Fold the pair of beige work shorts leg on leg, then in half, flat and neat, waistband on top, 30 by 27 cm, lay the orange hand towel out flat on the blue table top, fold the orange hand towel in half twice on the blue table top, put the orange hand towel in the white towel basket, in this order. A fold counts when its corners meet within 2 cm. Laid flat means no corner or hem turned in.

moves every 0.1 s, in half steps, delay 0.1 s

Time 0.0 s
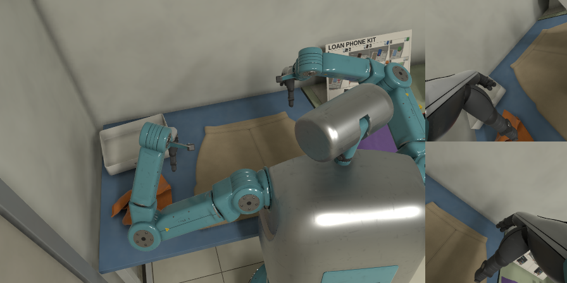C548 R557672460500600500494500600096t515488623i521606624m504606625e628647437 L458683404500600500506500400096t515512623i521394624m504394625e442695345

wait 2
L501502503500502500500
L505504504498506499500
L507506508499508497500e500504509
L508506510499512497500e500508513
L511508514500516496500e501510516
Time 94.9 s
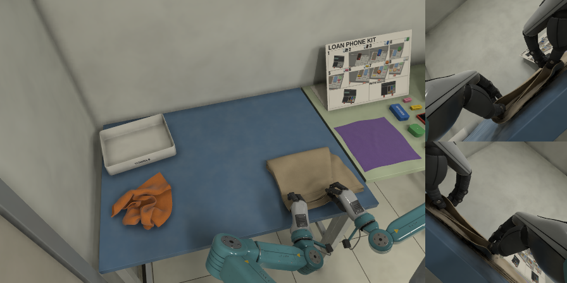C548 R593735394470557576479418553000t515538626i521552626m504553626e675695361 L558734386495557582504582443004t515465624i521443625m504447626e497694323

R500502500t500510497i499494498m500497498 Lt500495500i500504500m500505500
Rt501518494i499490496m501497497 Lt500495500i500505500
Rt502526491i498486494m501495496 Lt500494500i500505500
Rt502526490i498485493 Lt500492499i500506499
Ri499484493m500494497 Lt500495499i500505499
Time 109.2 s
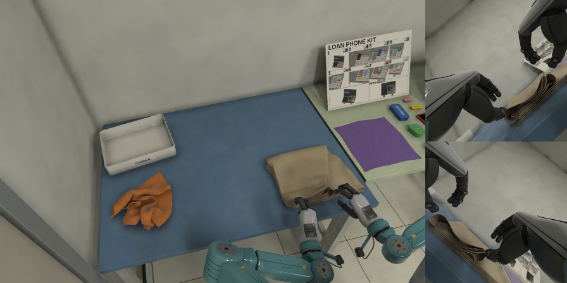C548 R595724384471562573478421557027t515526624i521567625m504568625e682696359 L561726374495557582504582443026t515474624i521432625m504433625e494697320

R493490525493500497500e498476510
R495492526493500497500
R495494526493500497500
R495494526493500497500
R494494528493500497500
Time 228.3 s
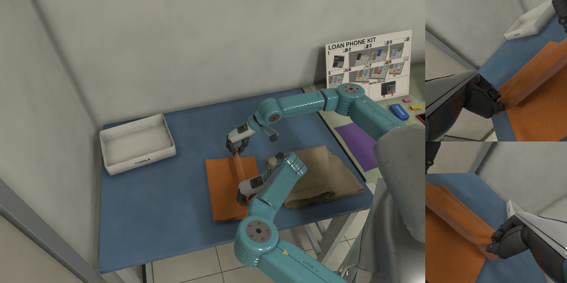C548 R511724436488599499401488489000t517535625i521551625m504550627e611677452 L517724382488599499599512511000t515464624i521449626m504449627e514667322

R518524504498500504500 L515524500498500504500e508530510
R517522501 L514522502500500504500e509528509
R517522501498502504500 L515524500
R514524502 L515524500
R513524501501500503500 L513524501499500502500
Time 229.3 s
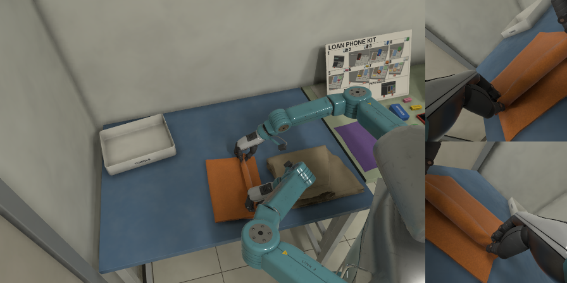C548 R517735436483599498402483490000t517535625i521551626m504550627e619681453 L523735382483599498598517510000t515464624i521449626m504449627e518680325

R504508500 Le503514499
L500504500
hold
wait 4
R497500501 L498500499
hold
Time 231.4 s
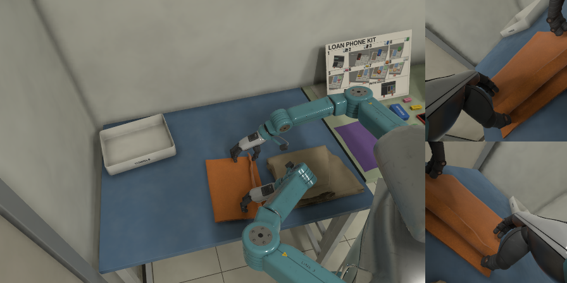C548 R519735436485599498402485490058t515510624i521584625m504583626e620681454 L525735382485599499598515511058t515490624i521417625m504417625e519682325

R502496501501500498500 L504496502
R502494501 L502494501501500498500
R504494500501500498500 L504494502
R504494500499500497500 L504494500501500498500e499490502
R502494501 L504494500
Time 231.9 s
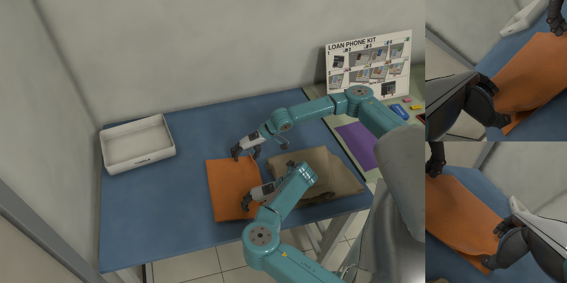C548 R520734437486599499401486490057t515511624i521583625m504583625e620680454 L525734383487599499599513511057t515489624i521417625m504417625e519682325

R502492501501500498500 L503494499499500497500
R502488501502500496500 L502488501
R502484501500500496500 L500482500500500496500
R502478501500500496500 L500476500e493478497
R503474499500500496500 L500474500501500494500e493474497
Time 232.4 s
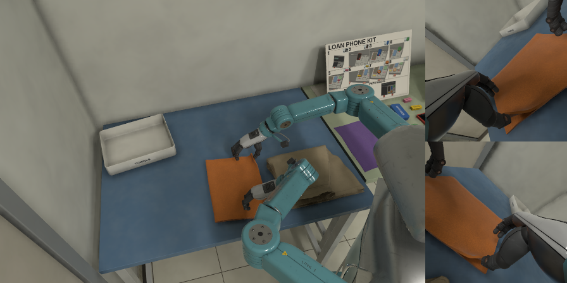C548 R521731437489599499401489490057t515511624i521583625m504583625e620679454 L526731383489599499599511510057t515489624i521417625m504417625e518679325

R501470498501500494500 L502472501501500494500e495476497
R500472500501500494500 L502472501501500494500e495480496
R500476500500500496500 L502476501e495482496
R500480500500500496500 L500480500502500496500
R500488500 L500490500
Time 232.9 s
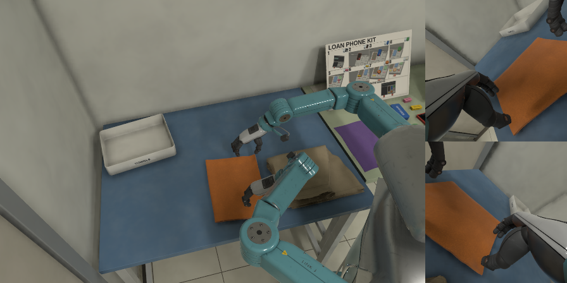C548 R521725437494600499401494490057t515511624i521583625m504583625e619676454 L527724383494600499599506510057t515489624i521417625m504417625e517673324

L500496500
hold
hold
hold
R492498494500504500500t500499500i500501500m500501500 L485498500498506499500t500501500i500499500m500499500
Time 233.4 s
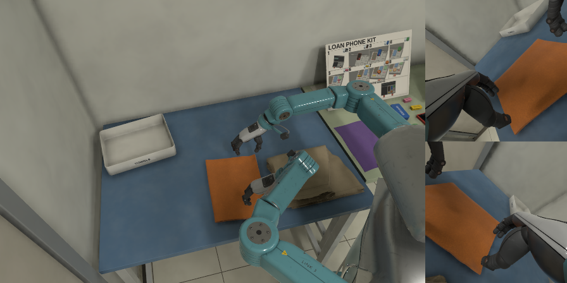C548 R521723437495600499401495490057t515511624i521583625m504583625e618675454 L527723383495600500599505511057t515489624i521417625m504417625e517673324

R485496489500508500500 L470498499498514499500
R477496483500512500500 L459496499500518500500
R473496481501514498500 L453496501501520498500e476472467
R470496480501516498500 L447496500501522498500e475460464
R469494477500518500500 L441494499500524500500e474468460
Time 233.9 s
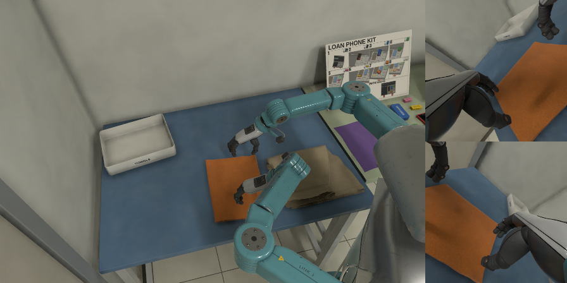C548 R517722434496600500400496498059t515510624i521584625m504584625e614675453 L519722383495600500600505499058t515490624i521416625m504416625e512670319

R467494476500520500500 L436494499500526500500
R463494474500522500500 L432492500501528498500
R462494472499522497500 L430494499499530497500
R461494471499522497500 L428494500501530498500
R461492471500522500500e447490476 L425494501501532498500
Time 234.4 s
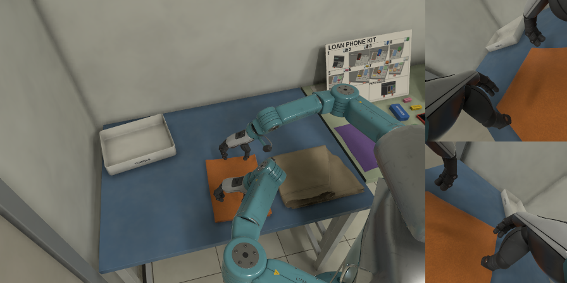C548 R507721426497600500402497518059t515510624i521584625m504584625e599674448 L501721383497600500596503472058t515490624i521416625m504416625e504665305

R459492470500522500500 L426492499501532498500
R461494471501522498500 L426492499500532500500
R461492471501522498500 L428492500500530500500
R462492472501522498500 L429494501501530498500
R463494474500520500500 L432494500501528498500
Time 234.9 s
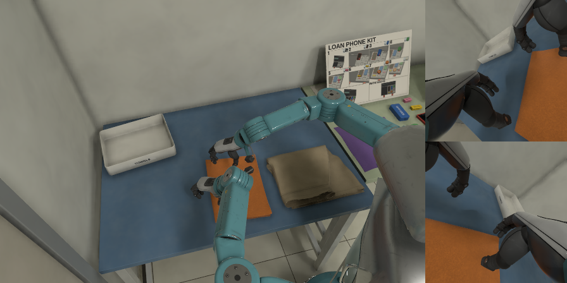C548 R497719420498600500407498535059t515510624i521584625m504584625e588673441 L483719383498600500586502448058t515490624i521416625m504416625e501666297

R465496475500520500500 L434496500500528500500
R467494476500518500500 L438494500500526500500
R469494477499516497500 L444496498500524500500
R472496479501516498500 L450496499500522500500
R477496483500514500500 L458496500500518500500
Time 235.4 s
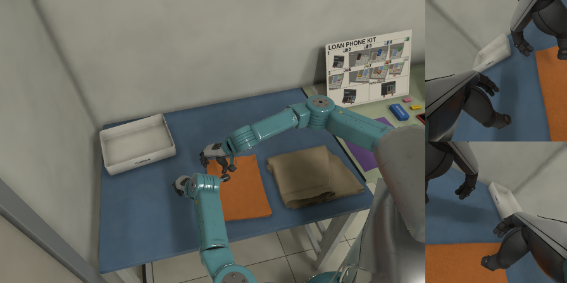C548 R488717413500600500415500552059t515510624i521584625m504584625e575672429 L465717383500600500569500428058t515490624i521416625m504416625e501668295

R482496487500510500500 L466496502500514500500
R490496493500506500500 L479498502500508500500
hold
hold
hold
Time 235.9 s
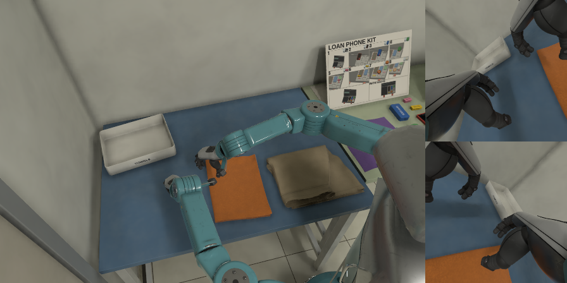C548 R485717410500600500419500558059t515510624i521584625m504584625e572671426 L459717383500600500563500422058t515490624i521416625m504416625e502669297

hold
B501502497
B501508489
R498502499 B502517477
B503525465
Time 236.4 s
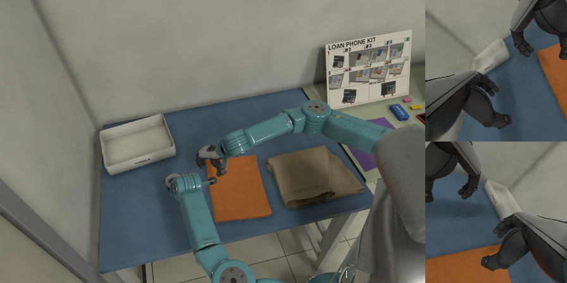C548 R485717412500600500420500560059t515510624i521584625m504584625e573671426 L459717386500600500561500421058t515490624i521416625m504416625e500669298

B504533455
B504539446
B505545437
B507549431
B508552427
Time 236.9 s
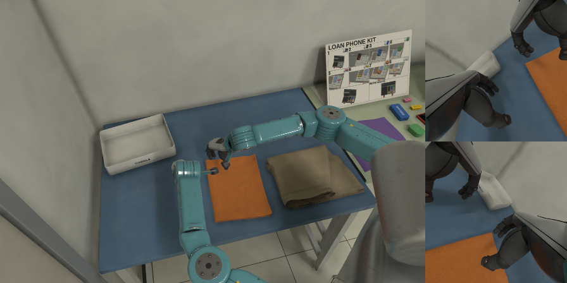C548 R496717422500600500435500576059t515510624i521584625m504584625e585671416 L465717403500600500542500409058t515490624i521416625m504416625e484669309

B508554424
B508555423
B508554424
B508551428
B507547433
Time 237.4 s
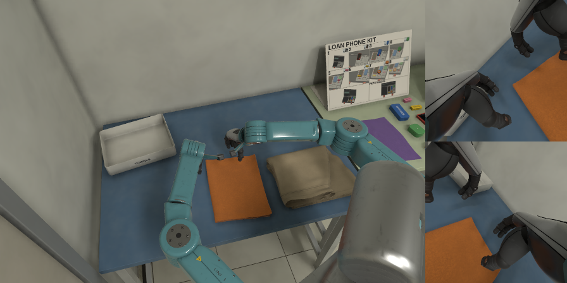C548 R512717433500600500460500592059t515510624i521584625m504584625e595671401 L476717423500600500514500401058t515490624i521416625m504416625e468669327

B506542440
B504537448
B503530458
B502522469
B502513481
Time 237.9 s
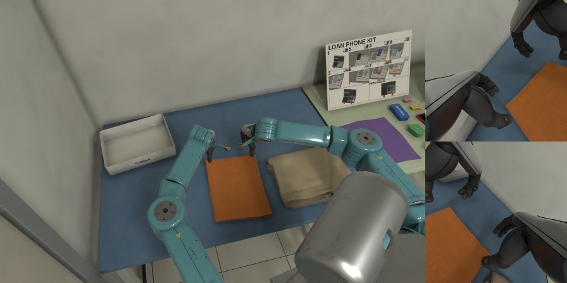C548 R523717436500600500476500597059t515510624i521584625m504584625e599671392 L486717433500600500497500400058t515490624i521416625m504416625e462669339

B501505492
hold
hold
hold
hold
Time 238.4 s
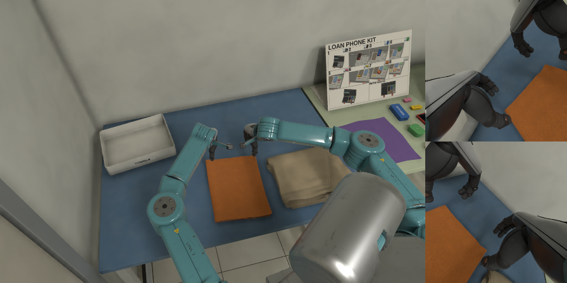C548 R524717437500600500479500598059t515510624i521584625m504584625e600671390 L488717434500600500494500400058t515490624i521416625m504416625e461669342

R499506502 L499506502
R498512504 L498512504
R497518505498500499500 L500518504498500499500
R497522505 L499520506
R496524505498500499500 L499524506497500501500
R496526505498500499500 L499526506497500501500
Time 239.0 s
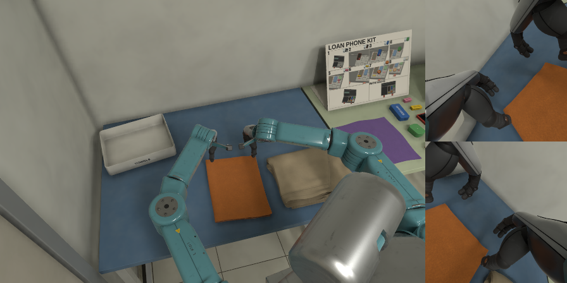C548 R524721438500600499479501598059t515510624i521584625m504584625e598674389 L487721435500600499494499400058t515490624i521416625m504416625e463672343

R495528506497500501500 L499528506
R497530505497500501500 L497530505497500501500
R497530505498500499500 L498532504
R498530504498500499500 L500530504498500499500
R499530502498500499500 L499530502498500499500
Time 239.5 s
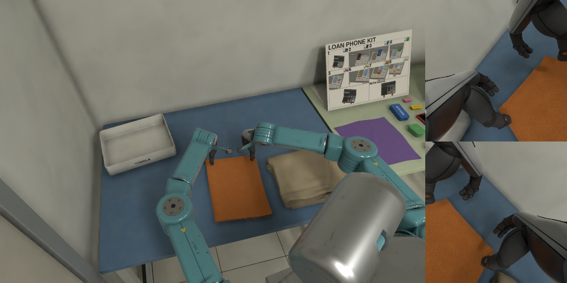C548 R523728439501600497479503598059t515510624i521584625m504584625e596678388 L487728436500600497494497400058t515490624i521416625m504416625e466676344

R499530502 L500530500
R499528502 L500528500
R500526500 L500526500
R501526498 L500526500
R500524500 L500524500
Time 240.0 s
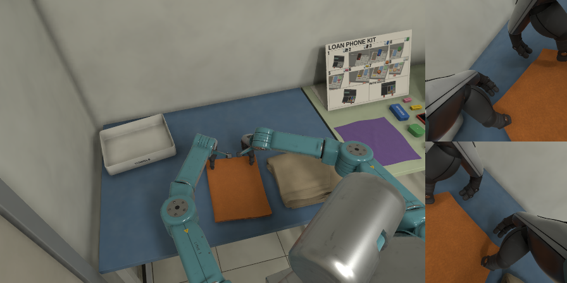C548 R523736439501600496479504598059t515510624i521584625m504584625e595682387 L487736437500600496494496400058t515490624i521416625m504416625e468679345

R500520500 L500520500
R500516500 L500516500
hold
R500504500
Lt500501500
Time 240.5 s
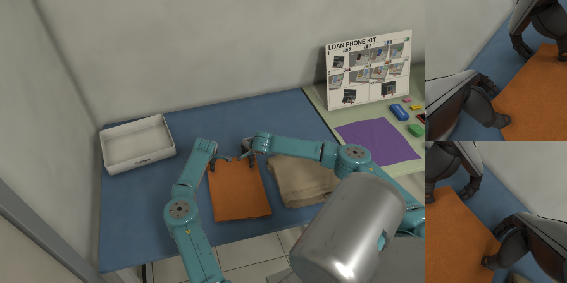C548 R523739439501600496479504598059t515510624i521584625m504584625e595683387 L487739437500600496494496400059t515490624i521416625m504416625e469681345

Rt501499500
hold
R501504498t500505500i500495500m500495500 Lt500495500i500506500m500505500
R502504496t500505500 L500504496
R501504494t500505500i500495500m500495500 L501504494i500505500m500505500
R503504495t500505500i500495500m500495500 L498506495t501495500i500505500m500505500
R502504496i500495500m500495500e505494503 L498506495t501496500m500505500
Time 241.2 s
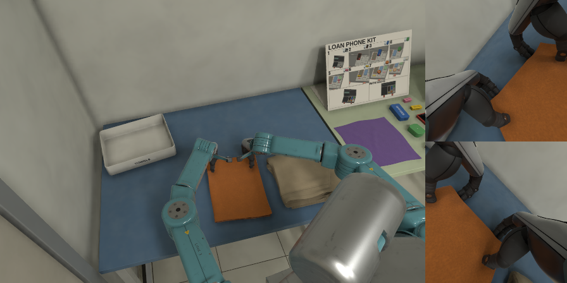C548 R523739438501600496478504598049t514514624i521579625m504579625e595683387 L487739436500600496494496400050t514487624i521422625m504421625e468681344

R502504496t501504500i500495500m500495500 L498506495t501496500i500504500m500505500
R503504495t500504500i500495500m500495500 L498506495t501496500i500504500m500505500
R503504495t501504500i500495500m500495500 L499506493t500496500i500504500m500505500
R503504495t500504500i500495500m500495500 L499506493t500496500i500504500m500505500
R501506494t500504500i500495500m500495500 L499506493t500496500i500504500m500505500
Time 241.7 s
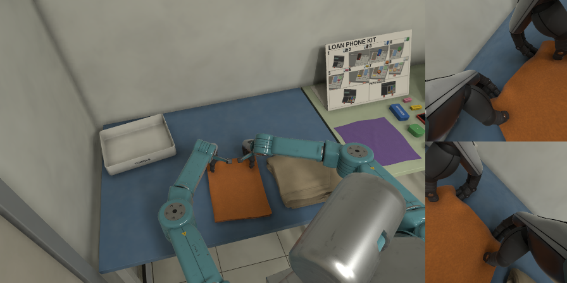C548 R523739437501600496479504598036t515519624i521571625m504570625e596682388 L487739434500600496494496400037t515481624i521428625m504429625e466681343

R501506494t500504500i500495500m500495500 L498506495t501496500i500504500m500505500e493494497
R503506495t501504500i500495500m500495500 L498506495t501496500i500504500m500505500
R503506495t501504500i500495500m500495500 L499506493i500504500m500505500
R503506495i500495500m500495500 L499508493t500496501i500504501m500505500
R503506495t500503501i500495500m500495500 L499508493i500504501m500505500
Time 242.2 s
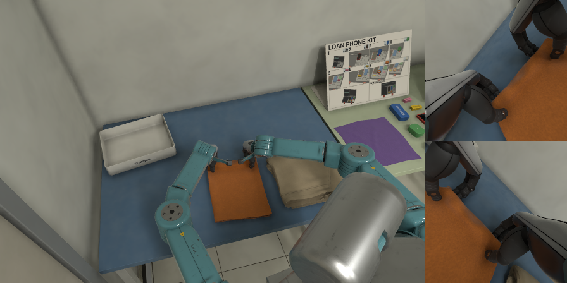C548 R524739435501600496478504598021t515526624i521562626m504562625e597682388 L487739433500600496494496400024t515475624i521435625m504438626e463680342

R503506495t500503501i500494500m500495500 L499508493t500497501i500505500m500506500
R501506494t500504501i500494500m500495500 L497508492t501495500i500508499m500506499
R501508494t500505500i500494500m500495500 L497508492t501495500i500507500m500506500
R502508492t500506500i500493500m500494500 L499510493t500495500i500506500m500505500
R503508493t501506500i500492499m500493499 L498510495t500495500i500506500m500505500
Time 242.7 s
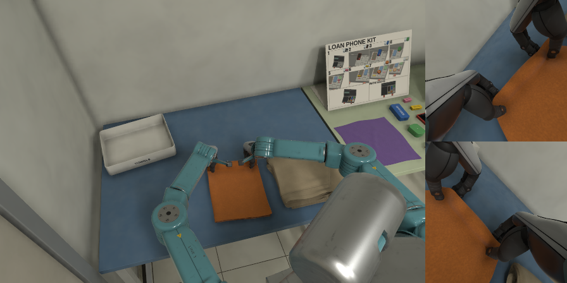C548 R524739434501600496479504598012t515530625i522557627m504557627e598682388 L487739431500600496494496400009t515468624i521443626m504445626e461680341

R503508495t500502500i500490498m500492499 L498510495t500495500i500508499m500507499
R502510496498500499500t501511497i499489496m500494497 Lt501499500i500508499m500507499
Rt502526491i497481492m501490495 Lt501497499m500503498
Rt504540482i496475487m501486492 Lt502482495i498513495m501507496
Rt505544479i495475486m501485492 Lt504468487i497520490m501511493
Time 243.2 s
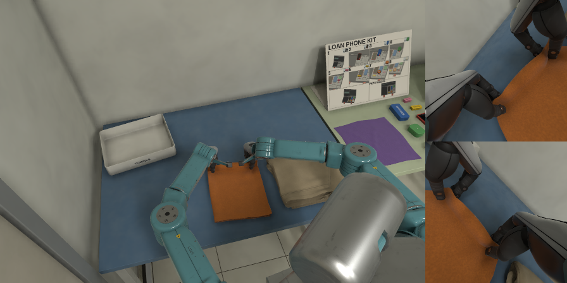C548 R524739433501600496479504598005t516530625i525548625m504553626e599682388 L487739431500600496494496400005t514468625i521449626m504448626e461680341

Ri493477487 Lt506459480i497526486m501515492
Ri495474486
Ri496473485
Lt506461480
Ri496472485 Lt506460480
hold
R502508501 L496508498
R503502499 L495504496
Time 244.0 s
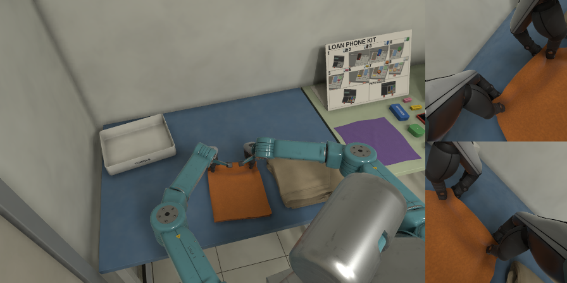C548 R524739433500600496478504598003t515533625i521550626m506552626e599683388 L487739430500600496494496400001t514465624i521450626m504449626e461680340

R504496495503500499500 L495498496m501515491
R503490493 L496492494502500501500
R503484493 L497484492
R503480493502500501500 L498478490
R503478493504500502500 L498476490503500499500
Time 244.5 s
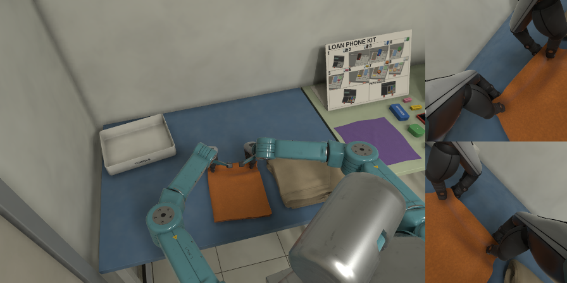C548 R524736431500600497478503598003t515533625i521550626m506552626e600681389 L487736429500600497494497400001t514465624i521449626m504449626e458678339

R503478493 L497478492504500500500
R502478492503500499500 L495480491
R501482494503500499500 L497482492502500501500
R502488496 L496484494
R503494499 L496490498
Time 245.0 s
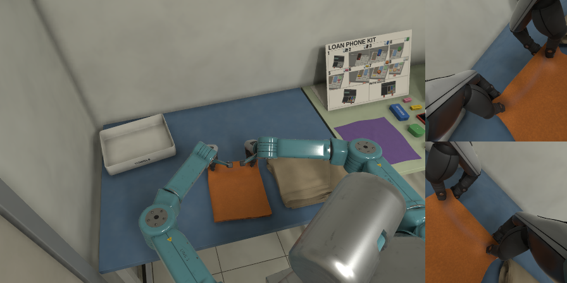C548 R524731430500600500478500598003t515533625i521550626m506552626e602679389 L487731427500600500494500400001t514465624i521449626m504449626e455676337

hold
hold
R503496495 L498496495502500501500
R502492490502500501500 L499492488
R504490486 L499488484502500501500
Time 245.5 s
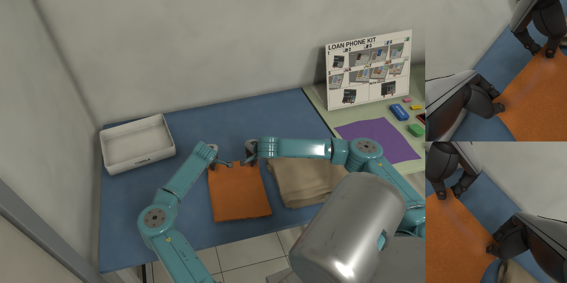C548 R525730429500600500478500598003t515533625i521550626m506552626e602679389 L487730426500600500493500400001t514465624i521449626m504449626e453676336

R505490485502500501500 L502488481503500499500
R504490482504500500500 L501488478
R505488480 L502488477503498499500
R506488478502500501500e510488502 L503488475504500500500e479488484
R505488476502500501500 L504488473
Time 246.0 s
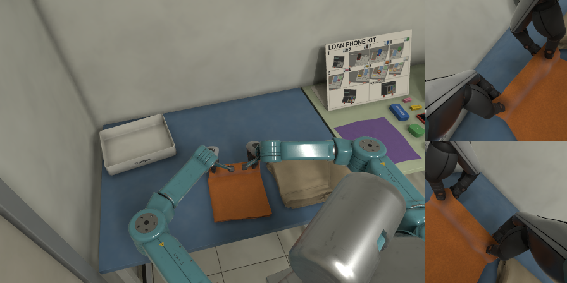C548 R526727424499600503479497598003t515533625i521550626m506552626e605677390 L489727420501600503494503400001t514465624i521449626m504449626e448674332

R504490473504500500500 L502488472502500501500
R504490471 L501488470504498502500
R505490469504500502500 L502488468504500500500
R503490469504500502500 L502488468504500500500
R504490467504498500500 L502490468504500500500
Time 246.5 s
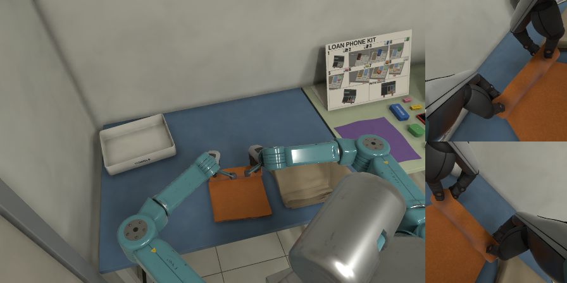C548 R526724417498600506479493597003t515533625i521551626m506552626e606677390 L489724413500600507494507400001t514465624i521449626m504449626e444673328

R504492467504498500500 L502492466504498500500
R504494467504500500500 L502494466504498500500
R504498467504500500500 L502496466504500500500
R504500467504498500500 L502500468504500500500
R505502469504498502500e502498501 L503504469503500499500
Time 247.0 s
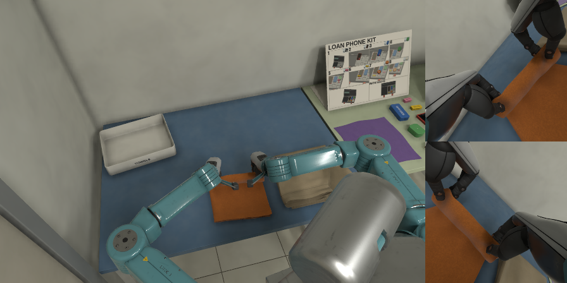C548 R527723408498599511477489597003t516533625i521551626m506552626e607677390 L490723404500599512495512401001t514465624i521449626m504449626e438673321

R504506471504500502500 L503506470503500499500
R505506474504500500500 L504508471504500500500e489500482
R503508475504500500500 L504508473504498500500
R504510478504500502500 L505508474
R505512480504500502500 L505512476503500499500
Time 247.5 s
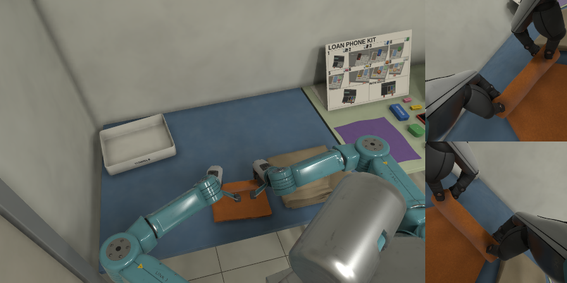C548 R528724401496599515478485596003t516533625i521551626m506552626e606678390 L491724396501599515496515401001t514465624i521449626m504449626e435674316

R504512482 L505510480
R504510482503498499500 L504510482503500499500
R502508486 L502510486
R502506492502500501500 L502506492502500501500
hold
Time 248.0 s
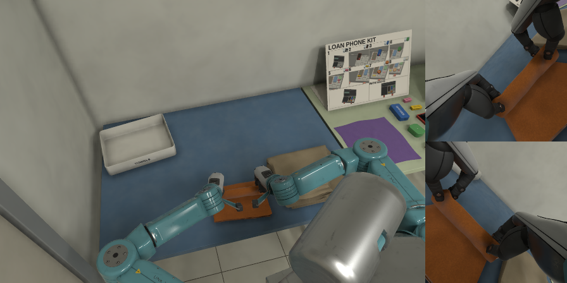C548 R529727397496598517477483596003t516533625i521551626m506552626e606680390 L492727392501599517496517402001t514465624i521449626m504449626e434677313

hold
L500500500
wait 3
R502500501 L501500498
hold
hold
L500500500
hold
hold
R503504495 L502504496
R502510490 L502510492502500501500
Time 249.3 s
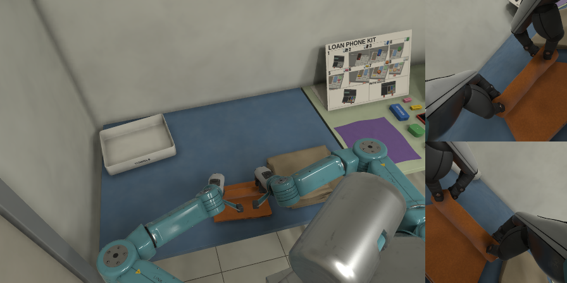C548 R529727397496598517477483596003t516533625i521551626m506552626e606680389 L493727392501598517496517402001t514465624i521449626m504449626e434677313

R502514486502500501500 L501516487503500499500
R501516483504500500500 L500518485503500499500
R501518483 L500518485503500499500
R501518483504500502500 L500516485
R502516486 L500516487502500501500
